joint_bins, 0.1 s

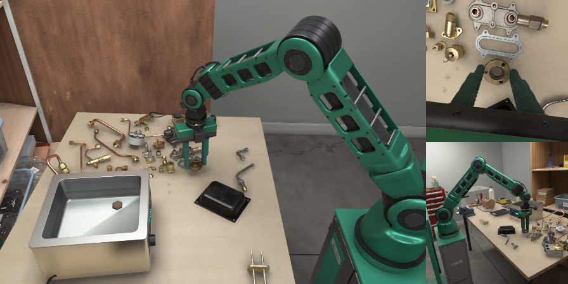R joints 19 39 -22 96 -20 45 -131, 795 -389 39, 0 0 -100, -94 -34 0, 52. Camera 774 501 830, -3 -79 -62, -100 1 4

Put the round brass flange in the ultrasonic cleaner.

126 123 129 125 128 136 131 83
